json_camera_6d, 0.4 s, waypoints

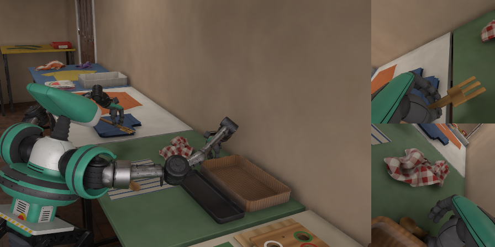R 128 161 1752, 3 93 37, -48 -31 82, 29, tips 15 25 124, 24 69 126, 6 69 125, -10 40 66, -21 39 59. L -352 2 1945, 0 92 39, -55 33 -77, 12, tips 15 -32 125, 25 -58 126, 7 -59 125, -10 -43 56, -22 -41 51. Base. Camera 768, 3 -94 -33
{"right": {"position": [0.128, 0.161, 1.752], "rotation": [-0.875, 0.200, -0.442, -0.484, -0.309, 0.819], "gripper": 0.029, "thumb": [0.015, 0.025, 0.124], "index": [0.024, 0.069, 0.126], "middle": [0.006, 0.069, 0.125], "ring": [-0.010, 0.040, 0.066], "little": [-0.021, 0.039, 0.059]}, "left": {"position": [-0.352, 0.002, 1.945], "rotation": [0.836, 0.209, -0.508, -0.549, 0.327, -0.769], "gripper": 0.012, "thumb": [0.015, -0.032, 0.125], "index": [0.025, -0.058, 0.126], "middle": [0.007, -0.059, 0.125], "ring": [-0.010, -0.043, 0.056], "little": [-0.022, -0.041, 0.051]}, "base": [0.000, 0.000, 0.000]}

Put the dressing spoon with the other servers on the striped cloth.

{"right": {"position": [0.138, 0.168, 1.733], "rotation": [-0.875, 0.199, -0.441, -0.483, -0.308, 0.819], "gripper": 0.030, "thumb": [0.015, 0.025, 0.125], "index": [0.024, 0.069, 0.126], "middle": [0.006, 0.070, 0.126], "ring": [-0.010, 0.039, 0.065], "little": [-0.021, 0.039, 0.060]}, "left": {"position": [-0.352, 0.002, 1.945], "rotation": [0.836, 0.209, -0.507, -0.549, 0.327, -0.769], "gripper": 0.000, "thumb": [0.019, -0.050, 0.119], "index": [0.022, -0.048, 0.122], "middle": [0.006, -0.052, 0.122], "ring": [-0.010, -0.043, 0.056], "little": [-0.022, -0.042, 0.051]}, "base": [0.000, 0.000, 0.000]}
